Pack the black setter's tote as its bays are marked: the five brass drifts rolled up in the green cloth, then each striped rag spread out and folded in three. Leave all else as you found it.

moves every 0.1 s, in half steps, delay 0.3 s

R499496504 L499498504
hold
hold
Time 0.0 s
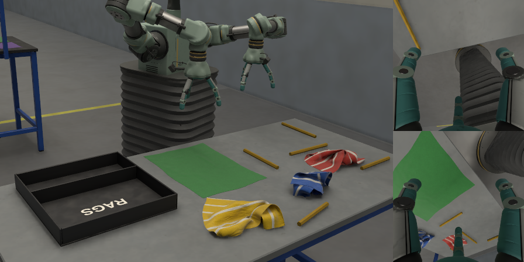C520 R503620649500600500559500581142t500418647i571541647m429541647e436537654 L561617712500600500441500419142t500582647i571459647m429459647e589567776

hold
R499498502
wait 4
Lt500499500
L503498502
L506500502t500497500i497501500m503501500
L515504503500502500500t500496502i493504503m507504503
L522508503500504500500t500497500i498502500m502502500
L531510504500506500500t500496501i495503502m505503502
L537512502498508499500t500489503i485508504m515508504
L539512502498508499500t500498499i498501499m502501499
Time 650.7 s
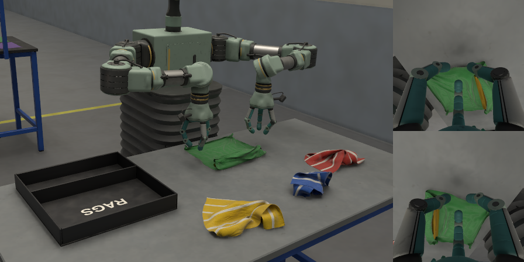C520 R505648617499600501464499593034t500475647i522512647m478513647e441586589 L564648660499600502580502440038t500528647i523486647m476486646e610586712

R470496506507494504500 L481484438517460506500i504498500m497498500
R470494506507494504500 L481484438517460506500t500505500i504497500m495497500
R470494506507496504500 L480486439517460506500i503498500
R471494508507496504500 L480486439517460506500t500505500i505497500m495497500
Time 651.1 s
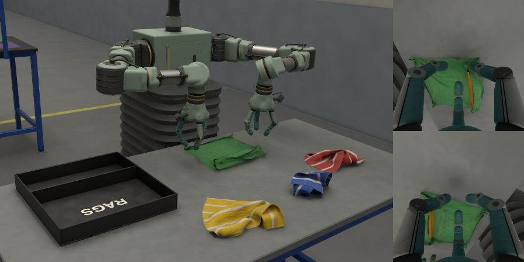C520 R501648617497600504462496592034t500475647i522512647m478513647e437586588 L561646652495599510590509457048t500532647i528484647m473484646e606586703

R471496508507494504500 L480488439517458506500
R471496508507494504500 L479490441517458506500t500505500i505497500m495497500
R471496508507494504500 L478496443516460505500m497498500
R472496510 L473506442516466505500t500504500i503498500m497498500
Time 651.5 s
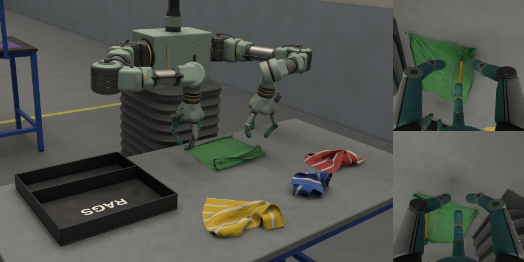C520 R496647618495600507459491591034t500475647i522512647m478513647e433586588 L558644641488598518597516479059t500538647i532481647m468481646e600586692

R472496513 L470516443517472504500t500503500i503499500m497498500
R475496517502500501500 L465524444517478504500i502499500
R475496517 L463530447515480503500t500502500i502499500m498499500
R476498518 L464538453514482504500
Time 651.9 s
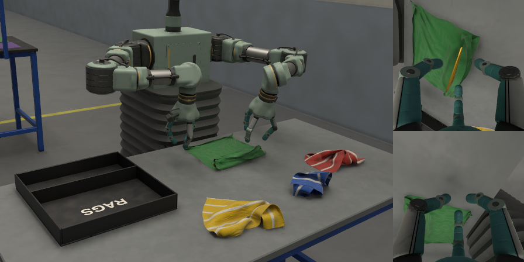C520 R491647619493599511456487589034t500475647i522512647m478513647e430586589 L554644632480595524598520503068t500542647i537479647m464479646e592587683

R479498517 L468546460512484503500
R485498516 L478550476508488503500
R490498512 L487550491
R493496510 L494540501
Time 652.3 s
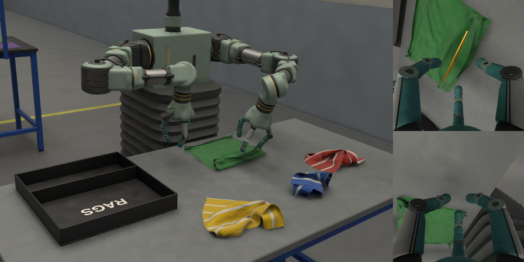C520 R487647621492599512457486589034t500475647i522512647m478513647e426586589 L548648622475592530596521517073t500545647i539478647m461478646e582590673

L497528505
L498516506
hold
hold
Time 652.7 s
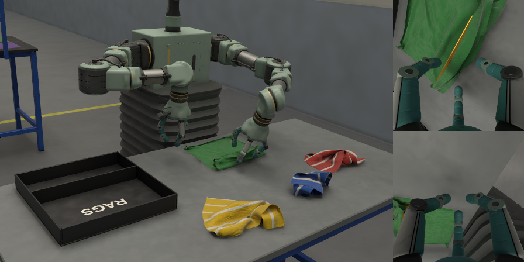C520 R485647623492599512456486589034t500475647i522512647m478513647e425586589 L545657619472590532595521523074t500545647i539478647m461478646e576596669

R501498503
L501496503
hold
hold
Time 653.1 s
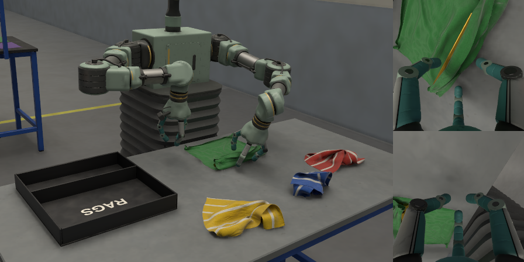C520 R485647623492599512457486589034t500475647i522512647m478513647e425586589 L545659619472591532595521523074t500545647i539478647m461478646e576597669

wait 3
R501498506 L501498506
hold
hold
R501496503
L499496504
hold
hold
L499496504
L498496506
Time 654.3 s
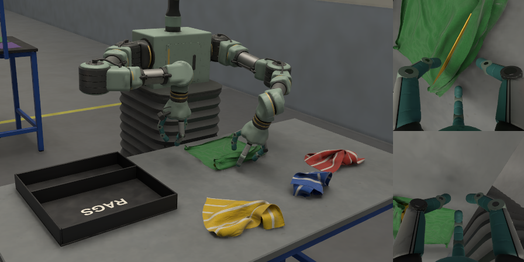C520 R485647623492599512456486589034t500475647i522512647m478513647e425586589 L545659619472591532595521523074t500545647i539478647m461478646e577597670

L496494509
L495494511
L494492513
L493490515
L493488515
L493486515
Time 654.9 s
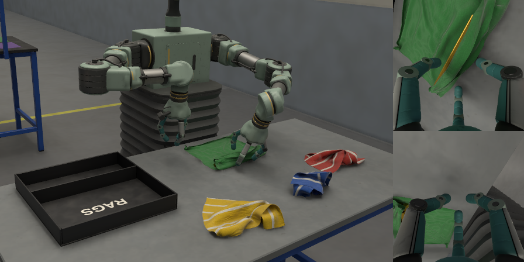C520 R485647623492599512457486589034t500475647i522512647m478513647e425586589 L545658620472591532595521523074t500545647i539478647m461478646e578597670

L494484513
L494484513
L494484513
L493486515498500499500
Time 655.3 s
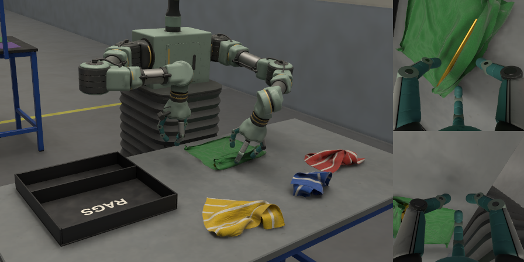C520 R485647623492599512457486589034t500475647i522512647m478513647e425586589 L544657622472591532595521523074t500545647i539478647m461478646e579597671

L490486515498500496500
L489488517
L489490517497500498500
L489492517495500497500
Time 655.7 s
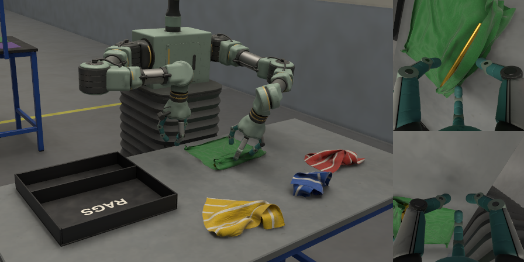C520 R485647623492599512457486589034t500475647i522512647m478513647e425586589 L543655624473591531595521523074t500545647i539478647m461478646e581596672

L489494517495500497500
L489496517495500497500
L489498517495500497500
L489498517495500497500
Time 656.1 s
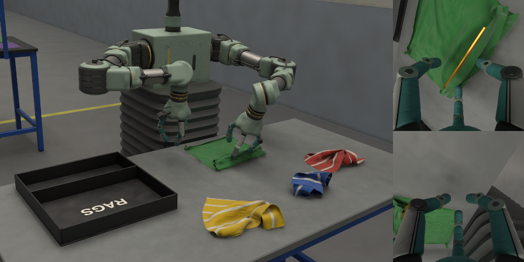C520 R485647623492599512457486589034t500475647i522512647m478513647e425586589 L541654625474592530595520522074t500545647i539478647m461478646e582595674

L488498518494500494500
L489498517494500494500
L489498517494500494500
L489498517495500497500
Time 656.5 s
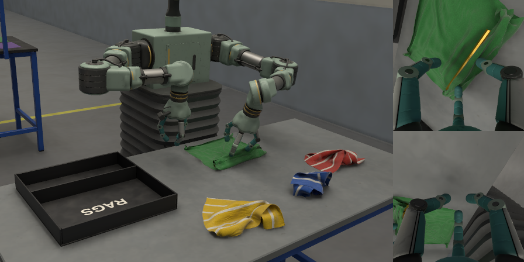C520 R485647623492599512457486589034t500475647i522512647m478513647e425586589 L539654628476593527596518522074t500545647i539478647m461478646e584596675

L489500517495500497500
L489500517495500497500
L489500517
L489500517497500498500
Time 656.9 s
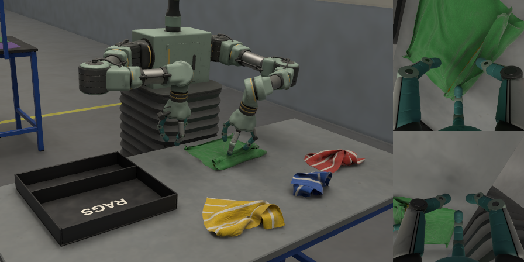C520 R485647623492599512457486589034t500475647i522512647m478513647e425586589 L537654630479595525596516521074t500545647i539478647m461478646e585596676

L489502517497500498500
L489502517495500497500
L490502515
L490500515498500496500
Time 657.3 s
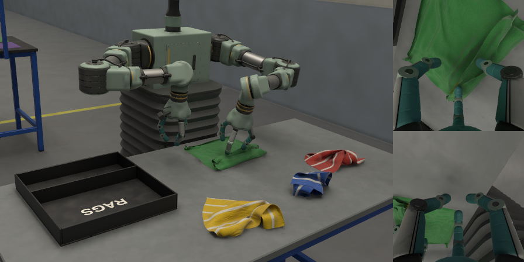C520 R485647623492599512457486589034t500475647i522512647m478513647e425586589 L536654632481596522597515521074t500545647i539478647m461478646e586597677

L492500512
L495500508498500499500
hold
L499498504
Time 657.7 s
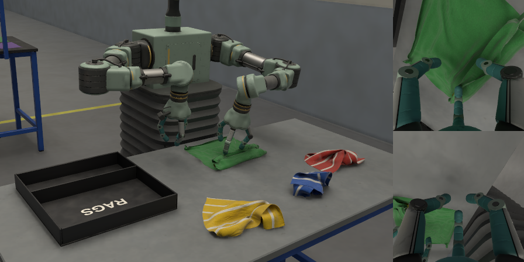C520 R485647623492599512457486589034t500475647i522512647m478513647e425586589 L534655634482596520597514521074t500545647i539478647m461478646e587598678

hold
hold
R501498506 L497494508498502499500
R499498509 L497488512498506499500
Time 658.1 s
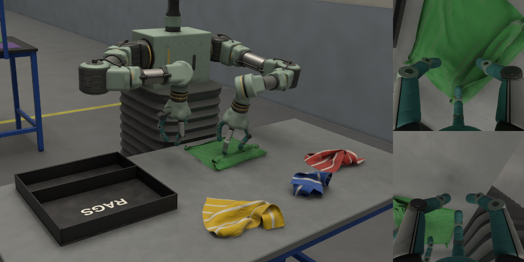C520 R485647623492599512457486589034t500475647i522512647m478513647e425586589 L533655635483596520597513521074t500545647i539478647m461478646e587599678

R499498516 L495480523496514499500t500495499i493504499m506504499
R499498521499498502500 L494472534494522501500t500488498i486508497m514508497e511492509
R503500525499496502500 L499474549493532503500t500479495i475514492m525514492
R508502529500492500500 L507478559492538505500t500497501i499500501m501500501
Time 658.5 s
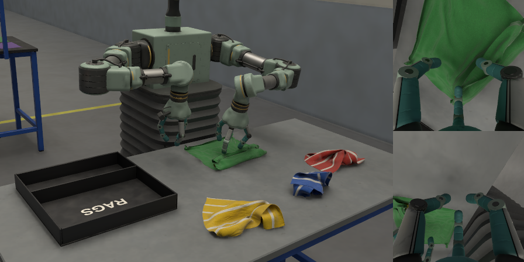C520 R485647624492599512457486589034t500475647i522512647m478513647e425586589 L533655635483597519597513520074t500545647i539478647m461478646e587598679

R512504529503488499500 L516484567492542505500t500504502
R514504530503486499500 L519488570492544505500t500506503i509495504m491495504
R514504530504486501500 L521490571492544505500
R514504530504486501500 L522490569492544505500t500496500i498502500m502502500
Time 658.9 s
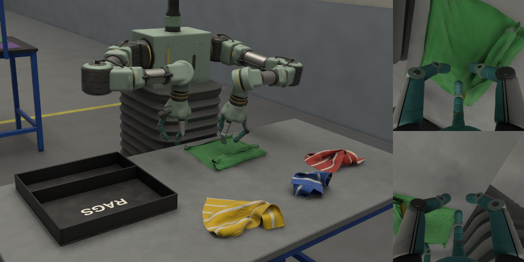C520 R485647627491599511455486588034t500475647i522512647m478513647e428587589 L533651642485597518599514504037t500529644i521487642m479487642e590597681

R515506529503486499500 L521492571492544505500t500495499i493504499m506504499
R515506529503488499500 L521494571492544505500t500497500i498501500m502501500
R514506530503488499500 L518498571492544505500t500496499i496502499m504502499
R515508531 L516500570492544505500t500490497i489506496m511506496
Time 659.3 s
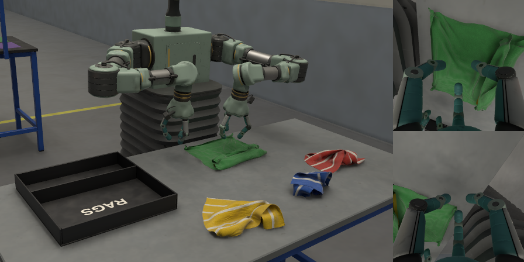C520 R487648631490599513448484584034t500475647i522512647m478513647e432588588 L536649652487598517596516479054t500535647i530483646m470482646e596595688

R514510533502494501500 L513506568492544505500t500499500i498501500m501501500
R516512534 L509510568494544506500t500494499i491505498m508505498
R516514534 L507516566494544506500t500501502i503498503m498499503
R516516534 L504518567494544506500t500497500i497502500m504502500
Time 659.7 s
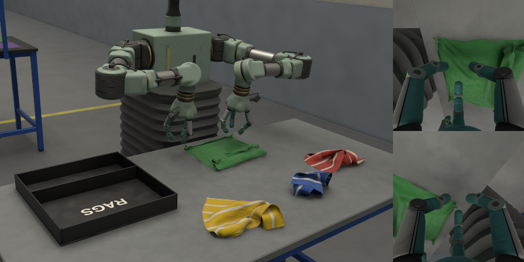C520 R489650636490599514443483580034t500475647i522512647m478513647e438590588 L539649663489598516588517455040t500529645i524486645m476486645e602593696

R514514533 L503518562494542506500t500501501i503498502m498498502
R512512529 L503516554495536504500t500497499i495503498m504502498
R510508521 L502512542498528503500t500501501i502499501m498499501
R507506514 L500506529498520503500
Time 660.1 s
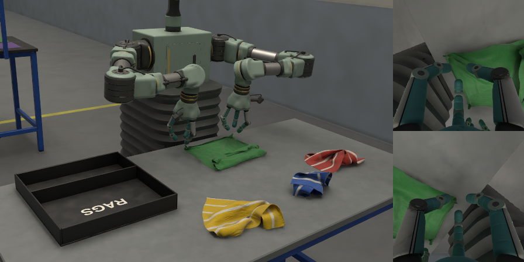C520 R492652641489598514442482579034t500475647i522512647m478513647e444592589 L541652674490598514573517434033t500526646i521488646m479488646e606593703

L501502517
L499500509
hold
R498498503
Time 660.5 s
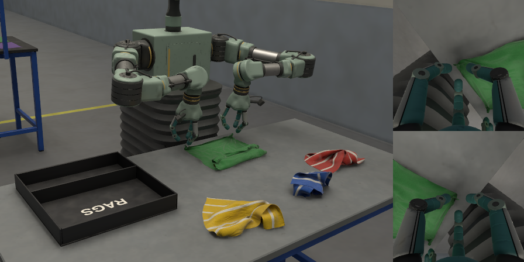C520 R494654645489598514442482579034t500475647i522512647m478513647e449595590 L542654681490599514560517422033t500525646i520488646m479488646e608594708

hold
Li501500500
hold
hold
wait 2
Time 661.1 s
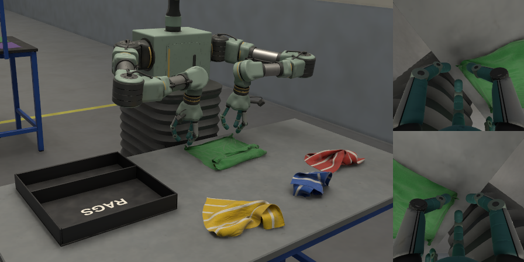C520 R494655645489598514442482579034t500475647i522512647m478513647e450595590 L542654682490598514558517421035t500526647i523487647m478487646e608594709

R497498501 L498498499
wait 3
R501502503495500497500 L496502502495500497500t500499500i499501500m501500500
R501506506491500492500 L493506503493500493500i499500500m500500501
L493506503493500493500
hold
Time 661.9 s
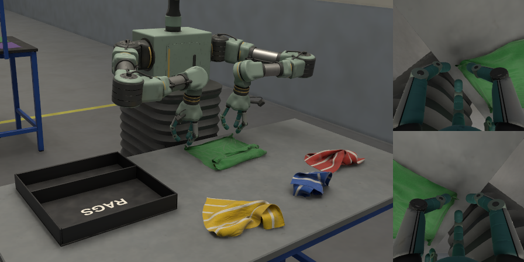C520 R494655645489598514442482579034t500475647i522512647m478513647e449595590 L542654682490598514558517421035t500526647i523487647m478487646e608594708

L497500501497500498500
Lm500500499
hold
hold
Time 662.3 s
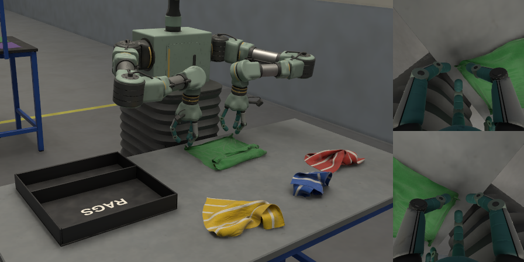C520 R494656646493599510441487580034t500475647i522512647m478513647e450595590 L541656682493599510559513420034t500525647i522487647m478487647e607595707

R499500502
Re500496500 L498500503e501498503
Re499492502 Le501494503
Re499488502 Le499490504
Re498486503 Le498488506
Re498484503 Le498486506
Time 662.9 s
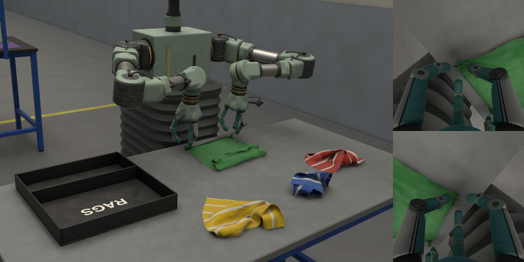C520 R494656646493599510441487580034t500475647i522512647m478513647e450595590 L541656682493599510559512420034t500525647i522487647m478487646e607595707

Re498484503 L499498502e498484506
Re498486503 Le498486506
R499498502e498488503 Le499488504
R499496502e498492503
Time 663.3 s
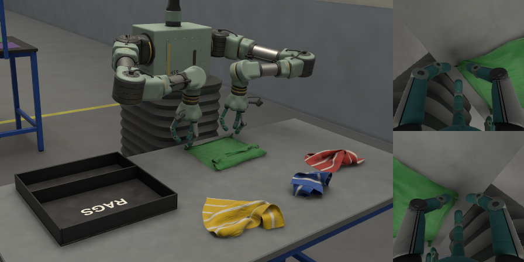C520 R495656646492599510441487580034t500475647i522512647m478513647e450592590 L541656682493599510559512420034t500525647i522487647m478487646e607592708

hold
hold
hold
hold
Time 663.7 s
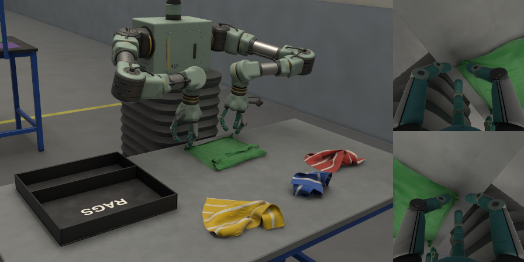C520 R495656646492599510441487580034t500475647i522512647m478513647e450591591 L541656682493599510559512420034t500525647i522487647m478487646e607591708

R499506504488500492500 L493506503490500493500
R502516508481500485500 L488514504483500486500
R502524511481500485500 L485524505481500485500
R501526510488500490500 L489526502
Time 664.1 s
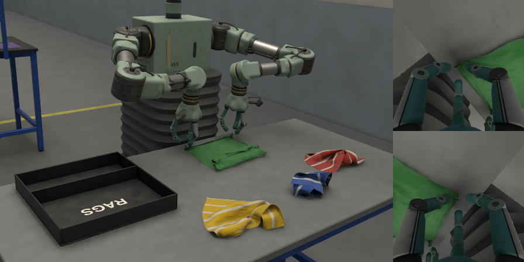C520 R495656646492599510441487580034t500475647i522512647m478513647e450591591 L541656682493599510559512420034t500525647i522487647m478487646e607591708

R501524506 L494524501493500496500
R501518503 L497518501
R500512500498500499500 L499512502
R499504502
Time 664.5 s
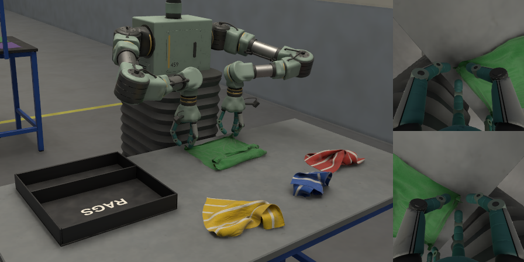C520 R495659646499600501441499580034t500475647i522512647m478513647e452593592 L540659682500600501559501419034t500525647i522487647m478487646e605593705

hold
hold
hold
R499498502
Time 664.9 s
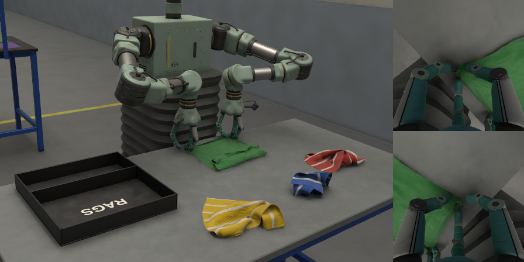C520 R495662646500600500441500581034t500475647i522512647m478513647e453595592 L539662682500600500559500419034t500525647i522487647m478487646e604595705

R499500502
R499504502 L499502502
R499506502
R499506502 L499504502
R499506502 L497504501
R499506502t500504500i496498500m504497500 L497504501t500496500i497502500m503502500
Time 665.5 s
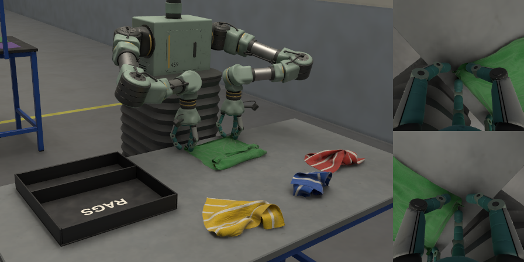C520 R495662646500600500441500581034t500475647i522512647m478513647e453595592 L539662682500600500559500419034t500525647i522487647m478487646e604595705

R497506501t500505500m505497500 L497506501t500495500i496503500
Ri496498500 Lm503502500
Rt500505500i496498500m505497500 Lt500496500i496503500m504502500
R498504499t500504500i496498500m504497500 Lt500497500i496502500
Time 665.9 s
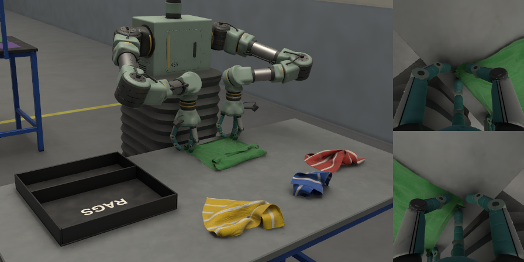C520 R496663647500600500441500580033t500475646i521512647m479513647e453596592 L539663682500600500559500419033t500524646i521488647m478487646e604595705

Rt500504500i496498500m504498500 Lt500497501i496502500m504502500
Rt500504500i496498500m504498500 Lt500497501i496502500m504502500
Ri496497500m504498500 Lt500497501i496502500
Rt500503500m504498500 Lt500497501i496502500m504502500
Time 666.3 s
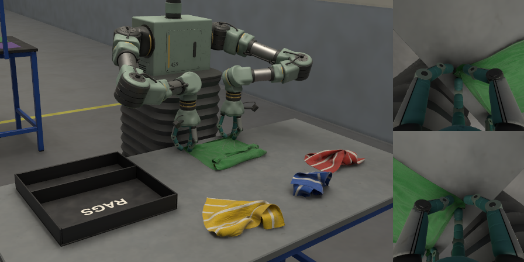C520 R495663647500600500441500580019t500483646i516510646m485509646e452596592 L539663682500600500559500419021t500517646i516491646m483490646e604596705

Rt500503500i497497500m504497500 L499502504t500497501i496502500m504502500
Rt500503500i497498500m504497500 Lt500496500i496502500m504503500
Rt500503501i497498501 L499504504t500501500i496503500m504503500
R498502503t500503501i497498501m504498501 Li496503500m504503500
